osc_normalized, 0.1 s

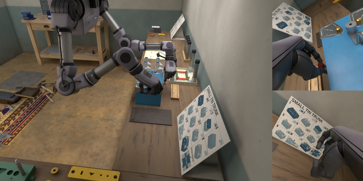R 462 -363 1122, 5 -1 -100, 99 -9 5, 15, tips 15 25 109, 23 67 110, 5 43 74, -11 40 66, -27 38 59. L 544 114 942, -11 -1 -99, -23 97 1, 3, tips 14 -34 124, 21 -59 125, 5 -45 63, -12 -43 56, -28 -40 51. Base. Camera 492 -1092 1623, -11 83 -55, 99 14 0

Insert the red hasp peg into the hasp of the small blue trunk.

[0.000, 0.000, 0.000, 0.000, 0.000, 0.000, 0.69, 0.000, 0.000, 0.000, 0.000, 0.000, 0.000, 0.000, 0.000, 0.000, 0.000, 0.000, 0.000, 0.000, 0.000, 0.000, -0.002, -0.002, -0.013, 0.000, 0.000, 0.000, 0.99, 0.000, 0.000, 0.000, 0.000, 0.000, 0.000, 0.000, 0.000, 0.000, 0.000, 0.000, 0.000, 0.000, 0.000, 0.000, 0.000, 0.000, 0.000]
